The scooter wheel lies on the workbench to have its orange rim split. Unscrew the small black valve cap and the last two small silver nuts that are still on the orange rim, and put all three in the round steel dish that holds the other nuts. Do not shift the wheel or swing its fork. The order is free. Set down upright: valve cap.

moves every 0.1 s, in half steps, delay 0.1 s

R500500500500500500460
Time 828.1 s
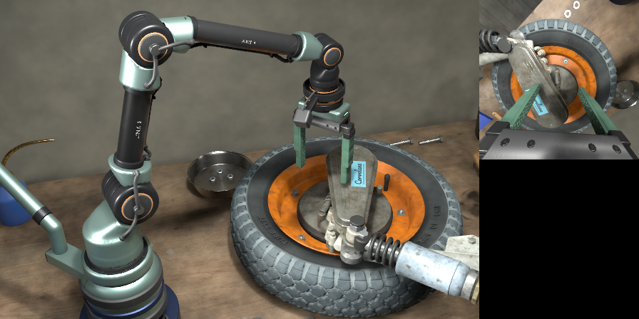C536 R526696498500600500418500558080

R493488505500500500460
R484470511500500500460
R467468534500516500460
R453482566500542500472
R455498585500566500500
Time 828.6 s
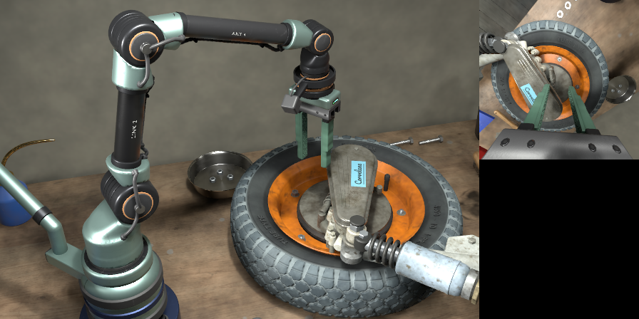C536 R520691506500600500427500569019

R473508586500584500500
R490524575500592500500
R495546558500594500500
R499566538500594500500
R500578522500596500500
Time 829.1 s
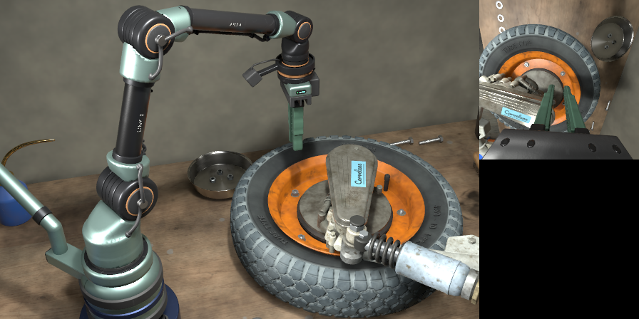C536 R516699523500600500500500600019

R500582512500590498500
R499586504500580498500
R500574500500556498500
R500556500500530500500
R502532500500512500500
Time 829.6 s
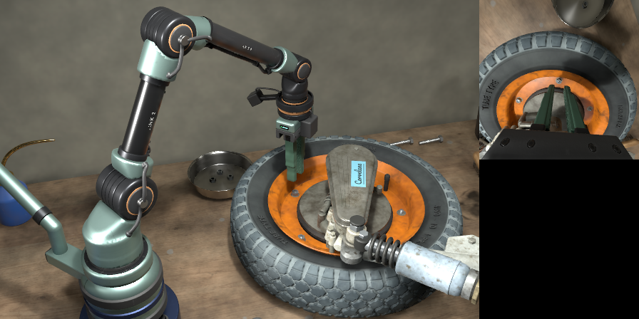C536 R516718524500600500555500584019

hold
hold
hold
R500500500
R500504500
R500514498
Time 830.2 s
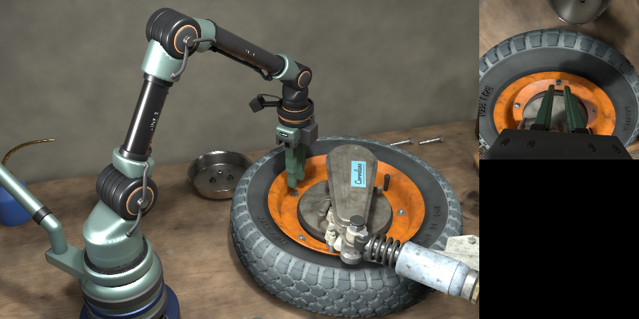C536 R516721524500600500557500582019

R499524496500504500500
R499526496500514500500
R500524498500526500500
R500518500500534500500
R500512500500538500500
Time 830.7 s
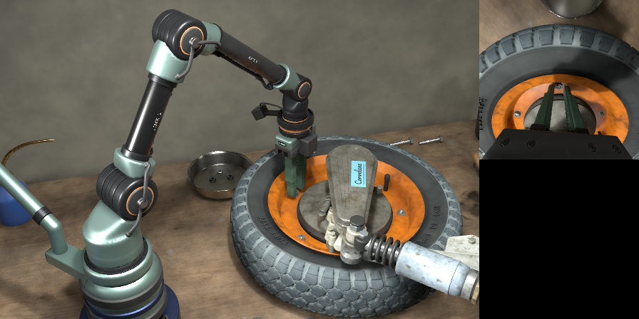C536 R516727524500600500570500571019

R498508500500538500500
R500504500500534500490
hold
R500500500500492498500
R500500500500450498500
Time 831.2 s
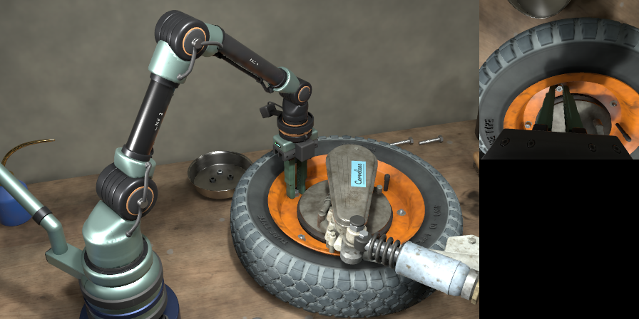C536 R516728524500600500582500557015

R500500502500414500500
R500500502500394500500
R500500502500396500500
R500500500500436500500
R498500500500476502500
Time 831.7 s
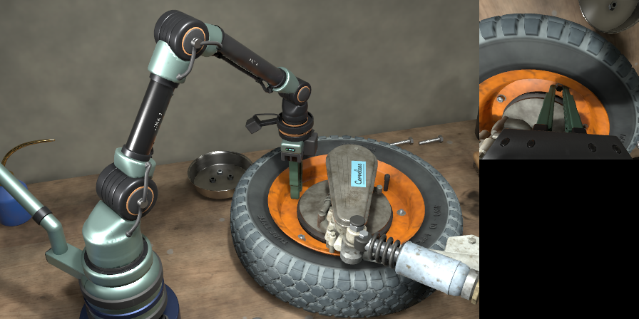C536 R516728524501600501520499598014

hold
hold
R498500500500506502510
R498500500500516502505
R498500498500548502500
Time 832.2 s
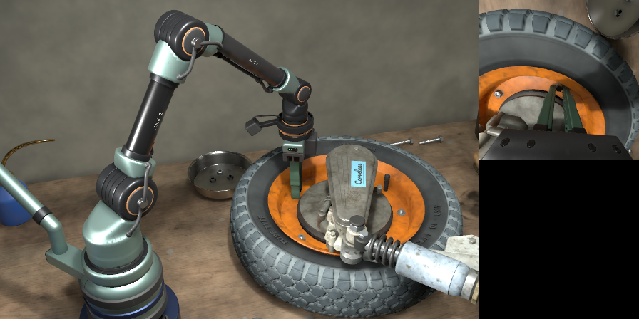C536 R516728524500600500520500598014

R500500498500584500500
R500498498500602500500
R500498500500598500500
R500500500500566500500
R500500500500530500490
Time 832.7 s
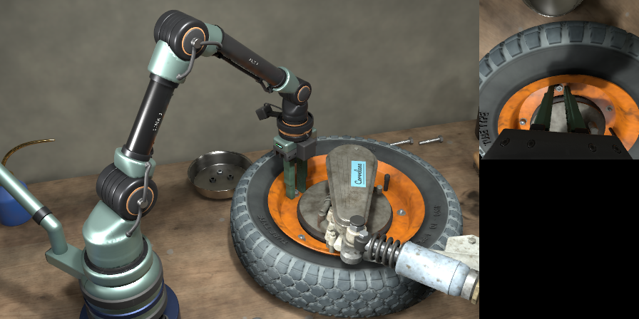C536 R516728524500600500583500556019

R500500500500506500500
R500500500500488500500
R500500500500450500500
R500500502500416500500
R500500502500398500495
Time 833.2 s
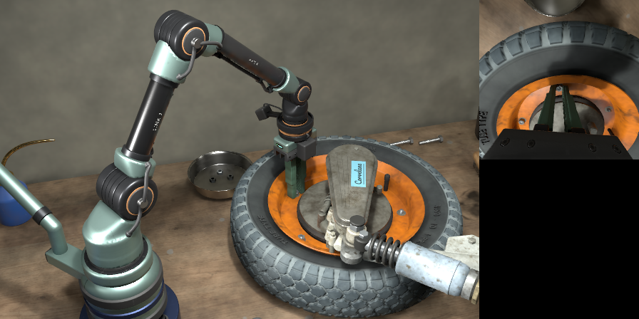C536 R516728524500600500570500571013

R500500502500402500500
R500500500500434500504
R500500500500470502510
R498500500500494502507
R500500500500512500500
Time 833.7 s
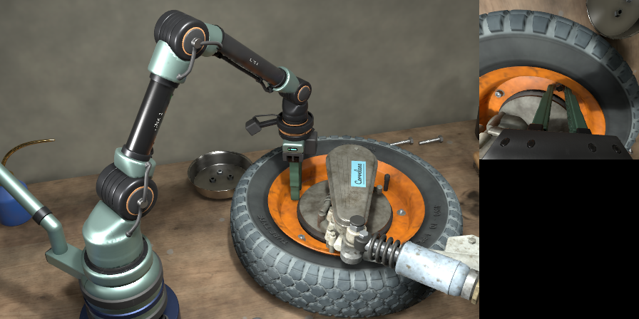C536 R516728524500600500519500598022

R500500500500548500500
R500500498500584500500
R498500498500602500500
R498500498500598500500
R500500500500566500500
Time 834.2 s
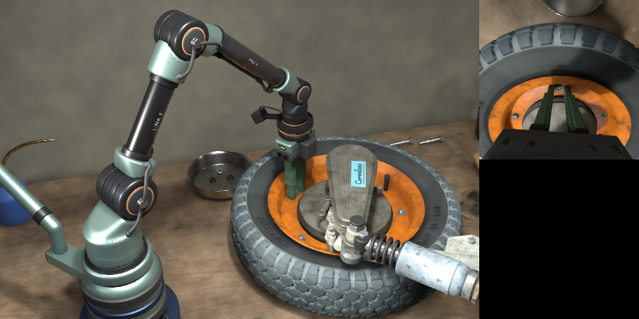C536 R516728524500600500571500570019

R500500500500530500489
R500500500500506500500
R500500500500488500500
R500500500500452500500
R500500500500416500500
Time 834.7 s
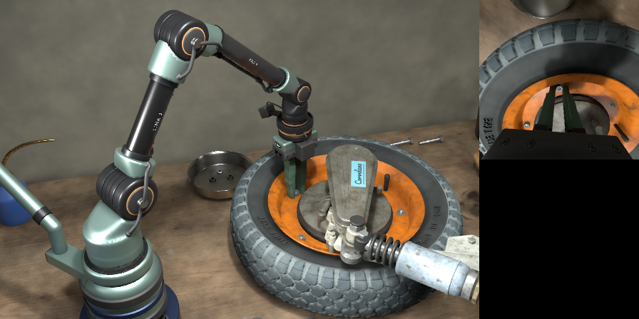C536 R516728524500600500576500565013

R500500500500400500495
R500500502500402500500
R500500500500434502500
R500500500498470502510
R500500500500494500507
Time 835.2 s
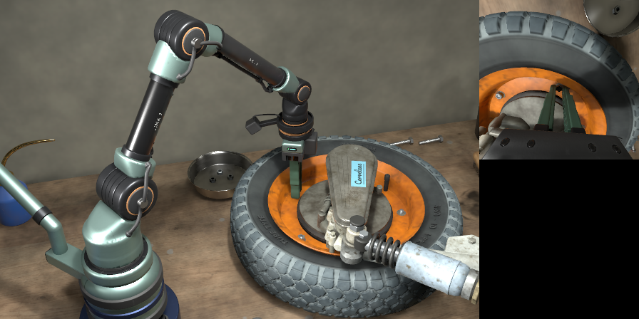C536 R516728524500600500519500598012

R500500500500512500500
R500500500500548500500
R500500498500584500500
R498500498500602500500
R498500498500598500500
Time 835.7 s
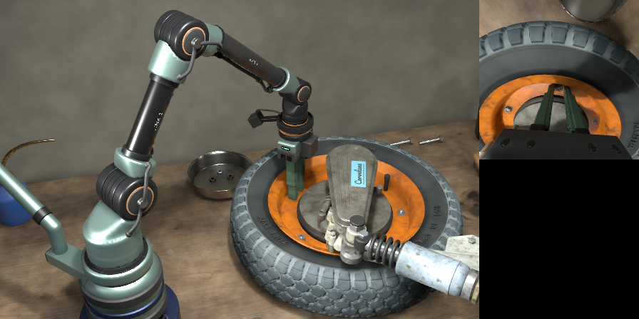C536 R516728524500600500565500576019

R498500500500566500500
R500500500500530500489
R500500500500504500500
R500500500500488500500
R500500500500452500500
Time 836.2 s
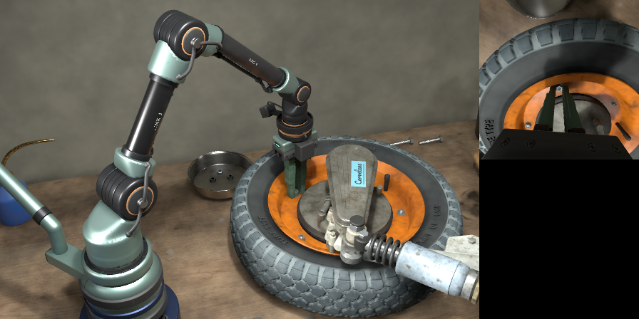C536 R516728524500600500584500554013

R500500500500416500500
R500500502500398500495
R500500502500404500500
R500500500498434502504
R500500500498470502510
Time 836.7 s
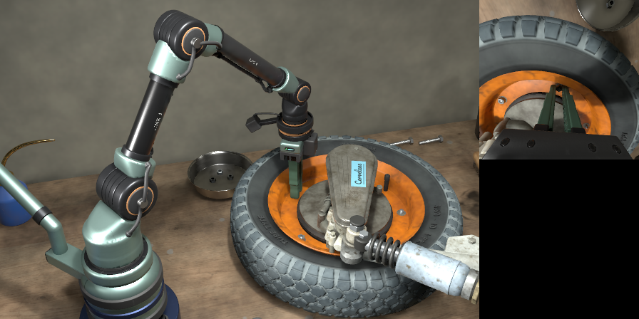C536 R516728524500600500522500597012

R500500500500494500507
R500498500500512500500
R500498500500548500500
R500500498500584500500
R498500498500602500500
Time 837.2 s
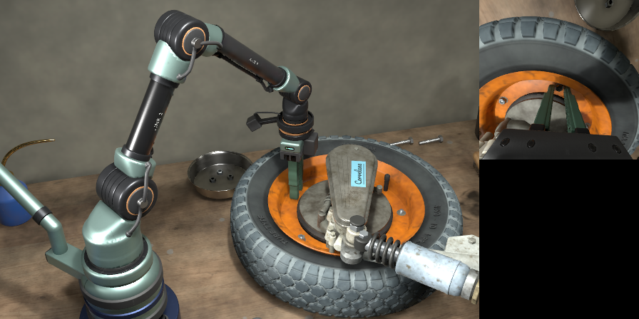C536 R516728524500600500549500587019

R498500498500598500500
R500500500500566500500
R500500500500530500489
R500500500500506500500
R500500500500488500500
